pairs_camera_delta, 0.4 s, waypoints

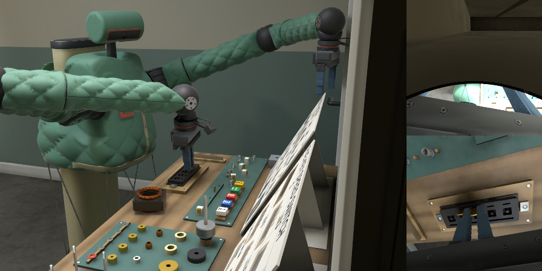R -43 89 1264, 5 92 39, -32 39 -86, 11. L 399 -155 1353, 1 96 29, -53 25 -81, 110. Camera 491, -1 -96 -29

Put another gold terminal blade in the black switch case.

R: position x=-2 y=+4 z=-1 rotation rx=-1.8 ry=-0.3 rz=+1.0 grip=-3 | L: position x=+0 y=+0 z=+0 rotation rx=-0.1 ry=+0.0 rz=+0.0
